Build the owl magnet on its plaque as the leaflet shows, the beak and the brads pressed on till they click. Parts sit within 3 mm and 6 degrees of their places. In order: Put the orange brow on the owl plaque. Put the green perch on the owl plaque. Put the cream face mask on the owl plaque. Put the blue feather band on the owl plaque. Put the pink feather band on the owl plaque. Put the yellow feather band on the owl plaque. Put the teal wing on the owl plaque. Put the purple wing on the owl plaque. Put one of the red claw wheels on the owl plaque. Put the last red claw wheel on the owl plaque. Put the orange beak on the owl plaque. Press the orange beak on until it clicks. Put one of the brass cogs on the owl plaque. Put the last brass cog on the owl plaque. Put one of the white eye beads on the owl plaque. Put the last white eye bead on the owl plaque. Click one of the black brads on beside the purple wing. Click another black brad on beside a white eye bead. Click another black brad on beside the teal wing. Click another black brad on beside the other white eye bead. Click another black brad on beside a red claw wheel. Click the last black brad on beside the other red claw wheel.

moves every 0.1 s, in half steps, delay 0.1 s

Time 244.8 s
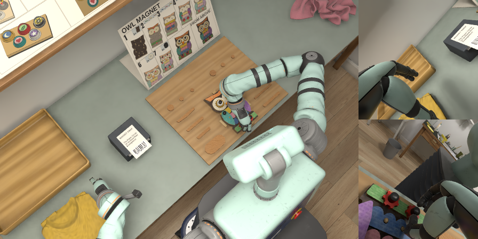C567 R569850389502600498547497412010t515523591i514556592m505537562e623792424 L447810313501600500567499426080t513510603i518411604m503410605e461773222

R501468498
R504456505500506500500t499495500i499505499
R506442512500514500500t499490501i499511499
R512434524500528500500t498487502i498515502
R519432541500546500500t499485507i499517509
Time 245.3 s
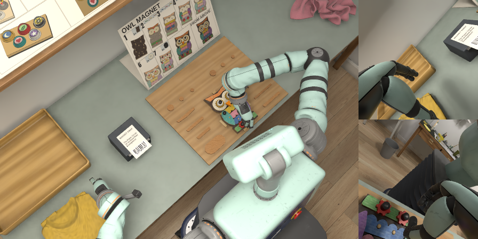C567 R569838391502600498540497408021t514516591i513563592m505537562e628781423 L447810313501600500567499426080t513510603i518411604m503410605e461773222

R526440556500560500500t499485511i499517513
R528454563500570500500t500482510i500515509
R530470567500574500500t502485505i501509503
R529486568502574501500t500491501i501505500
R528494567503574500500
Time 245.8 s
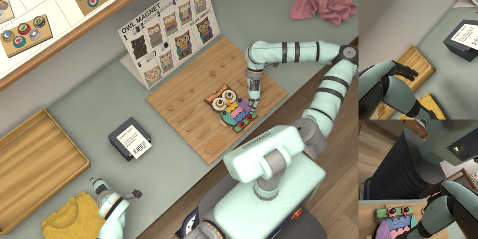C567 R575826405500600497485497401056t514493604i512587604m505537562e645768415 L447810313501600500567499426080t513510603i518411604m503410605e461773222

R528496567501574498500
R529498566501574498500
R530498567503574500500
R529498566503572500500
R528498563503572500500e519482474
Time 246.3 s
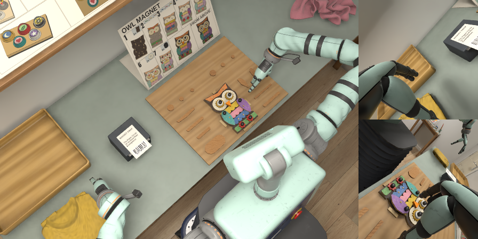C567 R584825427500600498419499441060t513490603i513587604m505537562e655755402 L447810313501600500567499426080t513510603i518411604m503410605e461773222

R525496558503566500500
R521496550502556501500
R518500540500546500500
R512498531501538498500
R509498522501528498500
